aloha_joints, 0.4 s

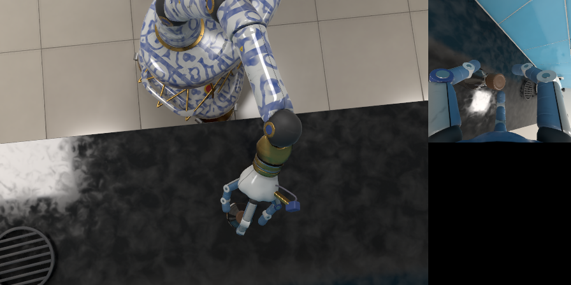R joints -100 29 -52 61 -11 59 104, 407 516 234, 74 25 -62, 57 -72 39, 69, tips 0 -47 146, 28 17 145, -41 27 146. Torso joints 358. Camera 406 438 1293, -9 -8 -99, -63 77 -1
[-1.745, 0.506, -0.905, 1.057, -0.189, 1.031, 1.814, 0.49, 0.000, -0.047, 0.146, 0.028, 0.017, 0.145, -0.041, 0.027, 0.146, 0.358]

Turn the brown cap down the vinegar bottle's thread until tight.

[-1.745, 0.506, -0.906, 1.058, -0.189, 1.030, 1.814, 0.55, 0.000, -0.048, 0.146, 0.039, 0.023, 0.146, -0.042, 0.025, 0.146, 0.358]
